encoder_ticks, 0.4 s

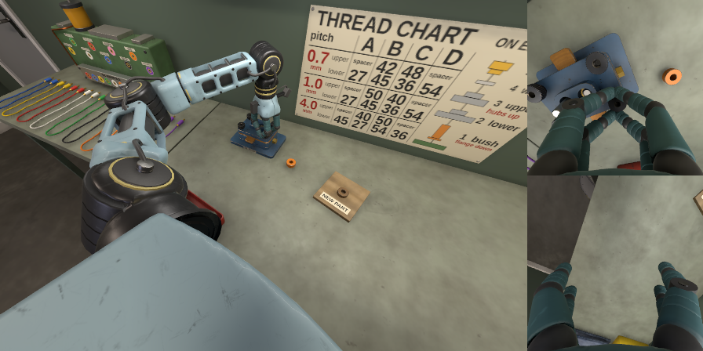R joints 168 50 -147 116 -47 87 172, 377 -249 269, -2 0 -100, 66 75 -1, 112, tips 19 -66 131, 19 66 131, -19 66 131, -19 -66 131. L joints 56 74 -50 97 -98 97 -78, 458 423 85, 0 0 -100, -12 -99 0, 0, tips 19 5 130, 19 -6 130, -19 -5 130, -19 6 130. Torso joints 682. Base. Head 47 52. Camera 106 56 514, 41 44 -80, 73 -68 0
3961,2614,380,3368,1515,3035,4005,112,19,-66,131,19,66,131,-19,66,131,-19,-66,131,2680,2890,1479,3148,929,3156,1164,0,19,5,130,19,-6,130,-19,-5,130,-19,6,130,682,0,0,2048,2580,2645

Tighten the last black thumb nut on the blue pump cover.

3964,2615,380,3371,1515,3036,4007,112,19,-66,131,19,66,131,-19,66,131,-19,-66,131,2684,2898,1471,3155,936,3150,442,0,19,-3,125,19,8,122,-19,8,123,-19,-9,122,682,0,0,2048,2580,2645
